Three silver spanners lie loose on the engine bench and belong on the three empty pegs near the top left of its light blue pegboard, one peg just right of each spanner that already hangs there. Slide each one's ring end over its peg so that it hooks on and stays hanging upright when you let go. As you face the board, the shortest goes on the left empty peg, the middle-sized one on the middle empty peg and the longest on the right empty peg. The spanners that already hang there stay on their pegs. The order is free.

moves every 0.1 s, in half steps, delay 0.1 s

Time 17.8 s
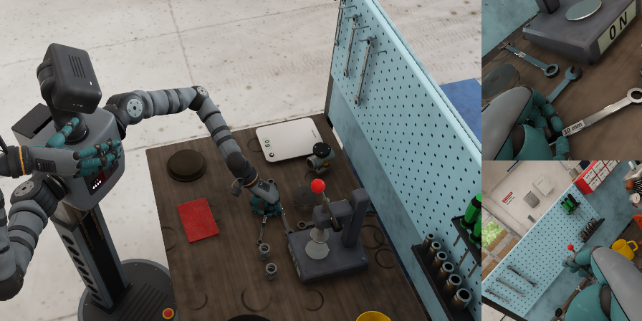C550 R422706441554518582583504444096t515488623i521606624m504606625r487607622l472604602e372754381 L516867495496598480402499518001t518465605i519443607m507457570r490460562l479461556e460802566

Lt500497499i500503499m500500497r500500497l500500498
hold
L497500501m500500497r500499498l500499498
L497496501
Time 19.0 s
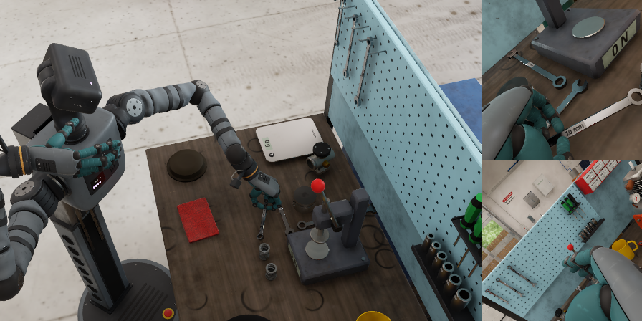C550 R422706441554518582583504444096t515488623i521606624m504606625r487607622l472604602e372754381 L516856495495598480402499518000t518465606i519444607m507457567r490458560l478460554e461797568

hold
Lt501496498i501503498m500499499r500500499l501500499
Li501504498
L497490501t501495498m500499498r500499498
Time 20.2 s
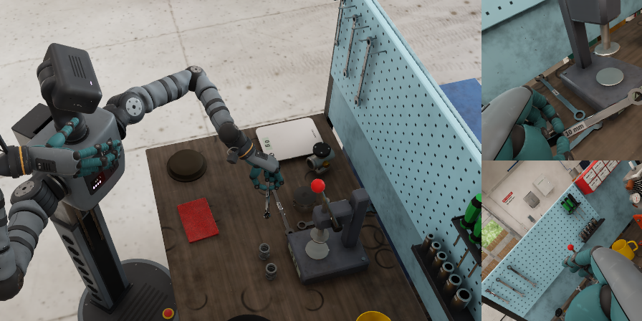C550 R422706441554518582583504444096t515488623i521606624m504606625r487607622l472604602e372754381 L518826495512592462401513500000t518465607i519444608m507455565r490458558l478459552e458786575

L509414512474476486500i500502499
L512414516475478484500t500497498i500501500m500500501r500500501
L512416520475478484500m500501502l500501501
L513418527474476486500r500501502
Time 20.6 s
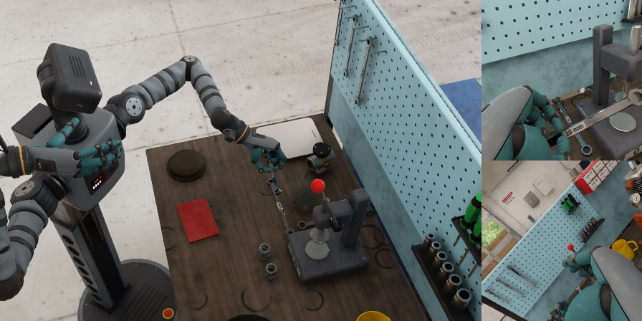C550 R422706441554518582583504444096t515488623i521606624m504606625r487607622l472604602e372754381 L521809498528582450404522482000t517465607i519444608m507455565r490458558l478459553e456781578

L515422535475476484500t501497498m500500502l501501502
L517424541475476484500
L515428547475478484500
L517432552475478484500
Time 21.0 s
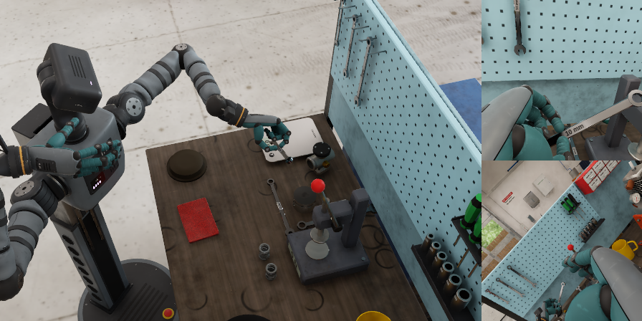C550 R422706441554518582583504444096t515488623i521606624m504606625r487607622l472604602e372754381 L526790507549565441413527458000t518465607i519444608m507456567r490459560l479460555e449770584

L517438557474476486500e469468515
L519442562473476483500
L518446567475476484500
L517450569475476484500
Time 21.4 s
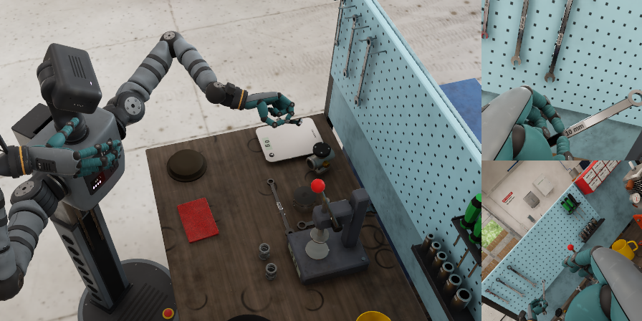C550 R422706441554518582583504444096t515488623i521606624m504606625r487607622l472604602e372754381 L531778518564548440424527440000t518465607i519444608m507456567r490459560l479460555e443764586

L517452569475476484500
L519454570475476484500
L521458570474476486500
L522460573475476484500
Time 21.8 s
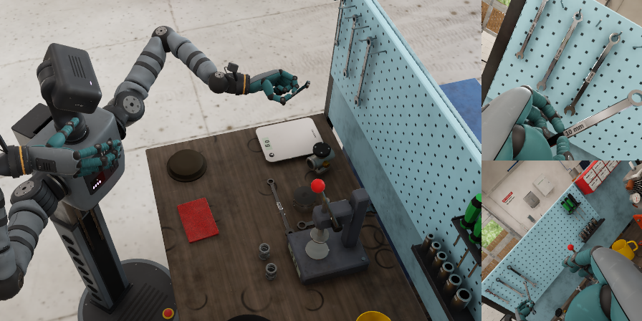C550 R422706441554518582583504444096t515488623i521606624m504606625r487607622l472604602e372754381 L537766536580526447441520421000t518465607i519444608m507456567r490459560l479460555e437760588

L522460573475476484500e500518504
L524462572475476484500e508522502
L527462572475476484500
L530466566475476484500
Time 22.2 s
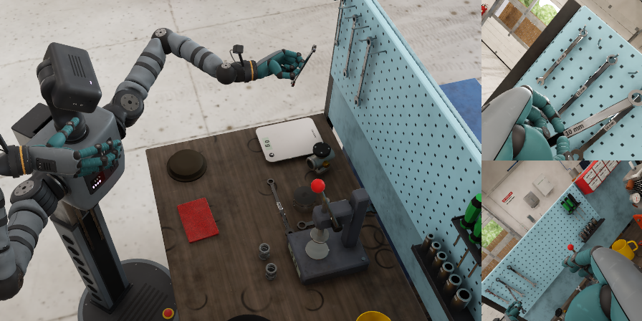C550 R422706441554518582583504444096t515488623i521606624m504606625r487607622l472604602e372754381 L544757553591507459459509409000t518465607i519444608m507456567r490459560l479460555e437763589

L534466564475476484500e534538491
L536468556478480486500e539540487
L537472545482484488500e544528483
L531480531486488492500
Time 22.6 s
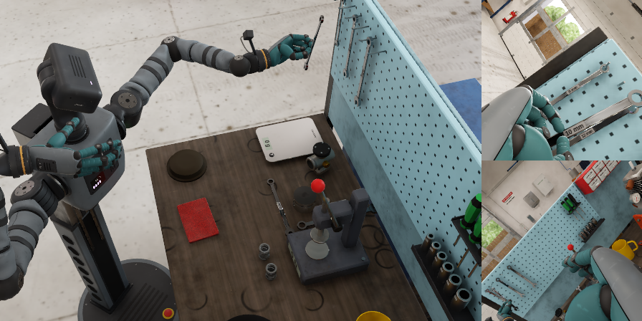C550 R422706441554518582583504444096t515488623i521606624m504606625r487607622l472604602e372754381 L553750566596491473473497404000t518465607i519444608m507456567r490459560l479460555e445770586

L521486516493492496500i500502499
L510492507t501496498i501503499
Lm500500499r500499499l500499499
Lt501495497i501504498
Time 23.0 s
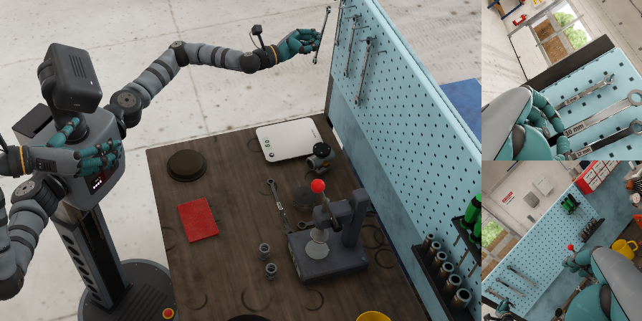C550 R422706441554518582583504444096t515488623i521606624m504606625r487607622l472604602e372754381 L557748569597489477476494403000t518465607i519444608m507456567r490459560l479460555e448771584

Lm500500498r500499498l500499498
hold
Li500503499
hold
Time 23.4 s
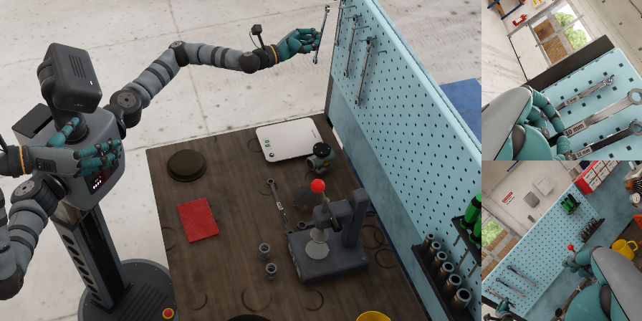C550 R422706441554518582583504444096t515488623i521606624m504606625r487607622l472604602e372754381 L557748569597489477476494403000t518465607i519444608m507456565r490458558l479459553e448771584

L495496497
hold
hold
hold
L502498501
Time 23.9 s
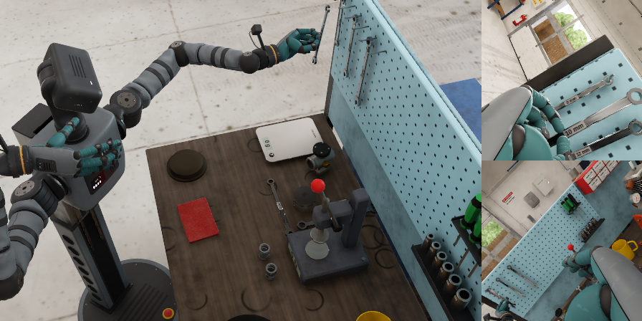C550 R422706441554518582583504444096t515488623i521606624m504606625r487607622l472604602e372754381 L556748569597489477476494403000t518465607i519444608m507456565r490458558l479459552e448771584

L510500503
L517500507
L521500507
L518500505
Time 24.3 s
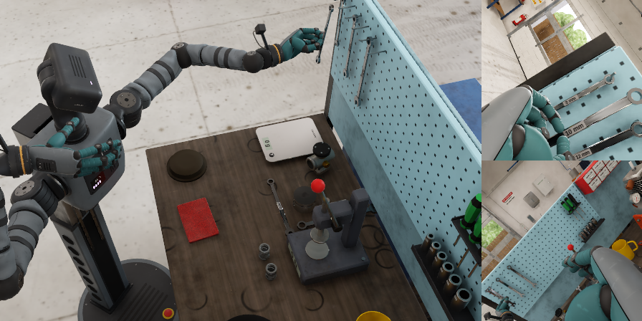C550 R422706441554518582583504444096t515488623i521606624m504606625r487607622l472604602e372754381 L561748570597489477476494403000t518465607i519444608m507456565r490458558l479459552e451772582

L512500504
L509498505
L507498504
L508500502
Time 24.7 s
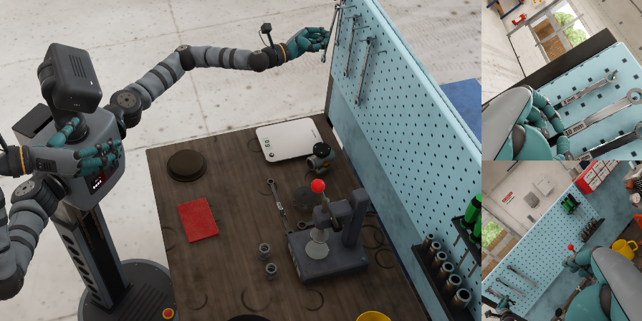C550 R422706441554518582583504444096t515488623i521606624m504606625r487607622l472604602e372754381 L563748571597489477476494403000t518465607i519444608m507456565r490458558l479459552e453773581

L508502502
L508500502
L508500502
L508502502
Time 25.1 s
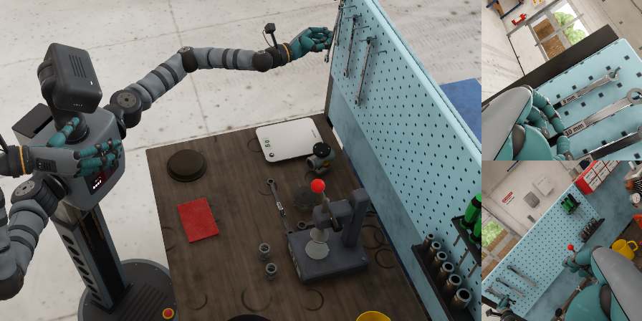C550 R422706441554518582583504444096t515488623i521606624m504606625r487607622l472604602e372754381 L567749572597489477476494403000t518465607i519444608m507456565r490458558l479459552e455774579

L508502502
L504502500
L500502500
hold
